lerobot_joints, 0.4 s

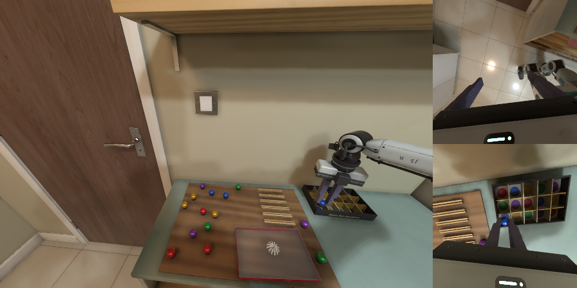R joints 79 92 -87 95 -90 83 -134, 357 -555 61, 0 0 -100, -68 -73 0, 21. L joints 123 97 -99 131 -77 110 -143, 271 400 196, 0 0 -100, 0 -100 0, 128. Torso joints 335. Base. Head -21 30. Camera 154 -32 529, 81 -31 -50, -36 -93 0
{"right_j1.pos": 79.1, "right_j2.pos": 92.1, "right_j3.pos": -86.6, "right_j4.pos": 95.3, "right_j5.pos": -90.4, "right_j6.pos": 82.5, "right_j7.pos": -134.0, "right_grip.pos": 17, "left_j1.pos": 123.4, "left_j2.pos": 97.4, "left_j3.pos": -99.3, "left_j4.pos": 131.4, "left_j5.pos": -76.9, "left_j6.pos": 110.4, "left_j7.pos": -143.3, "left_grip.pos": 100, "t1.pos": 335.1, "forward.pos": 0.0, "left.pos": 0.0, "turn_left.pos": 0.0, "pan.pos": -21.0, "tilt.pos": 29.9}

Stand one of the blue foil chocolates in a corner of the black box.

{"right_j1.pos": 77.7, "right_j2.pos": 91.7, "right_j3.pos": -87.6, "right_j4.pos": 94.9, "right_j5.pos": -90.7, "right_j6.pos": 80.1, "right_j7.pos": -134.0, "right_grip.pos": 15, "left_j1.pos": 123.4, "left_j2.pos": 97.4, "left_j3.pos": -99.3, "left_j4.pos": 131.4, "left_j5.pos": -76.9, "left_j6.pos": 110.4, "left_j7.pos": -143.3, "left_grip.pos": 100, "t1.pos": 335.1, "forward.pos": 0.0, "left.pos": 0.0, "turn_left.pos": 0.0, "pan.pos": -20.9, "tilt.pos": 30.0}
